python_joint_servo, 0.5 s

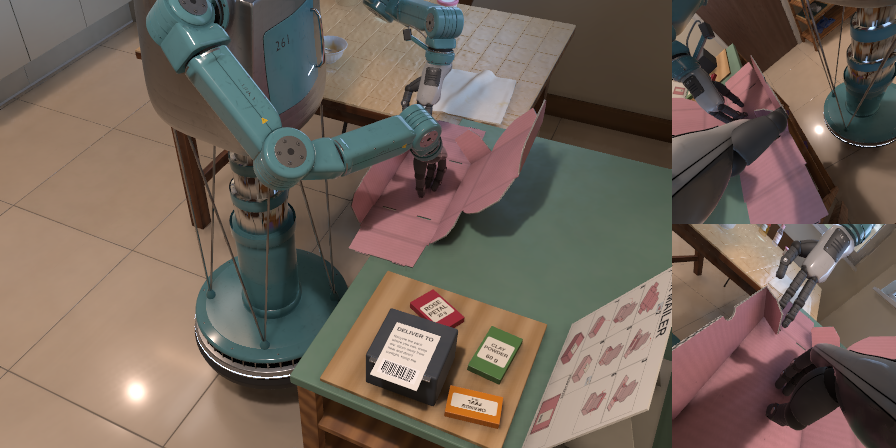R joints 54 17 -71 82 63 -61 -27, 438 8 820, -1 -12 -99, 13 98 -12, 22, tips 15 28 125, 21 66 125, 4 66 125. L joints 24 41 -32 117 56 -92 -35, 355 223 860, -7 34 -94, -17 92 35, 43, tips 58 -92 69, 26 -143 98, 1 -157 97. Torso joints 344. Base. Camera 832 -1138 1780, -36 66 -66, 89 46 -2
right.servo_j([0.934, 0.291, -1.237, 1.436, 1.099, -1.065, -0.472])
right.gripper.move(0.022)
right.move_thumb(0.015, 0.028, 0.125)
right.move_index(0.021, 0.066, 0.125)
right.move_middle(0.004, 0.066, 0.125)
left.servo_j([0.412, 0.717, -0.563, 2.045, 0.976, -1.603, -0.613])
left.gripper.move(0.043)
left.move_thumb(0.058, -0.092, 0.069)
left.move_index(0.026, -0.143, 0.098)
left.move_middle(0.001, -0.157, 0.097)
torso.move(0.344)
base.move(0.000, 0.000, 0.000)

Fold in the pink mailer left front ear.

right.servo_j([0.926, 0.284, -1.251, 1.416, 1.086, -1.063, -0.475])
right.gripper.move(0.029)
right.move_index(0.022, 0.080, 0.127)
right.move_middle(0.004, 0.065, 0.125)
left.servo_j([0.376, 0.736, -0.530, 2.030, 0.967, -1.567, -0.602])
left.move_index(0.028, -0.144, 0.095)
left.move_middle(0.004, -0.154, 0.101)
